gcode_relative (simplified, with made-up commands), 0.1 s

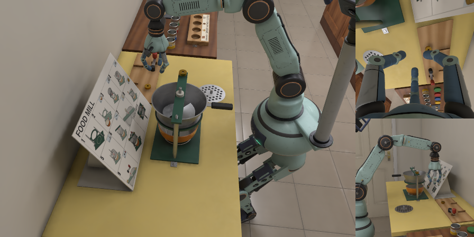R 482 -170 172, 0 1 -100, 45 -89 -1, 44, tips 0 -30 146, 26 14 147, -26 15 147. Base. Camera 682 814 882, -21 -67 -71, -97 26 4

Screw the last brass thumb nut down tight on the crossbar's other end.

G91 G1 X7.5 Y-12.7 Z-19.9 A-0.1 B-0.1 C6.7 S43.7
